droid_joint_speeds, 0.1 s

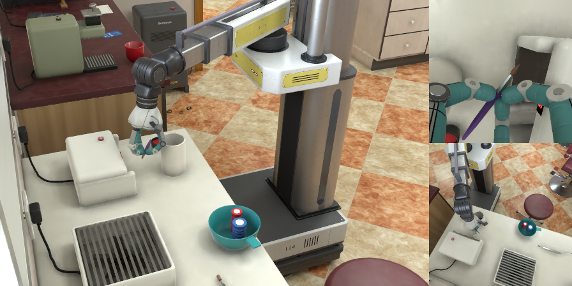R joints -31 85 85 0 -79 55, 609 343 91, 16 10 -98, 91 -41 11, 5, tips 0 -15 133, 9 5 131, -5 5 132. Torso joints 632. Camera 883 1576 929, -32 -78 -54, -93 37 1

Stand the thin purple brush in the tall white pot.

[-0.01, -0.082, -0.082, 0.05, 0.67, 0.10, 1.00, 0.000, 0.000, 0.000, 0.000, 0.000, 0.000, 0.000, 0.000, 0.000, 0.000]
